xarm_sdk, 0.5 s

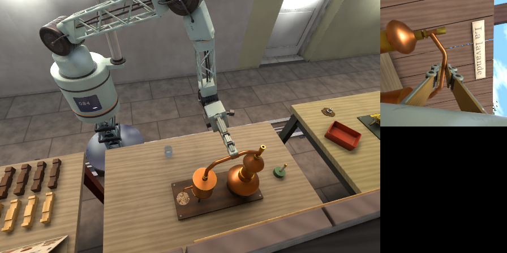R 720 638 371, 100 -2 5, -6 -32 94, 15. Base. Camera 1067 343 1027, -60 19 -78, 24 97 5
arm.set_servo_cartesian([719.7, 638.1, 370.9, 86.8, -18.9, 89.9])
arm.set_gripper_position(71)
base.move(0.0, 0.0, 0.0)

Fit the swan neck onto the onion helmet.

arm.set_servo_cartesian([720.6, 637.7, 363.0, 86.6, -19.3, 89.9])
arm.set_gripper_position(44)
base.move(0.0, 0.1, 0.0)
